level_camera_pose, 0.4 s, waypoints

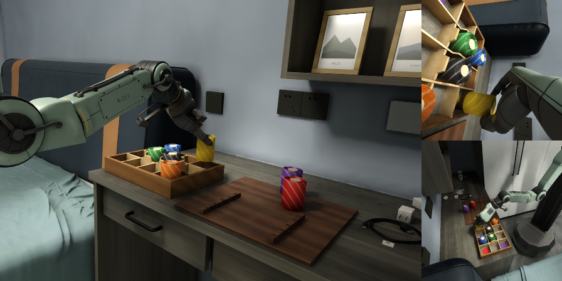R -7 183 882, 72 67 17, -23 0 97, 32, tips 20 20 149, 20 89 150, 8 54 76, -14 51 67. Camera 311, 1 21 98, 100 -6 0
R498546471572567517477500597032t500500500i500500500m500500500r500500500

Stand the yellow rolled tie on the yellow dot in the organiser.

R498556470572568517477500597018t501510499i501491499
